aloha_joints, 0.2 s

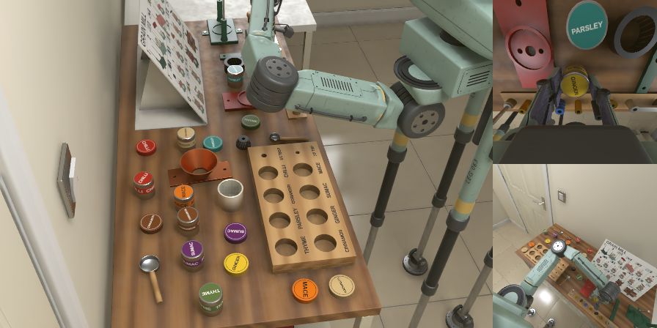R joints 7 106 82 108 -108 -92 -102, 429 -414 895, 0 0 -100, -25 -97 0, 44. Torso joints 589. Base. Camera 999 794 1817, -29 -66 -70, -92 39 1
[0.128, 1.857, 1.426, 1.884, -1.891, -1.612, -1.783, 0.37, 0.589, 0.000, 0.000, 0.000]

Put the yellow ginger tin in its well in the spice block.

[0.116, 1.884, 1.399, 1.878, -1.924, -1.629, -1.774, 0.29, 0.590, 0.000, 0.000, 0.000]
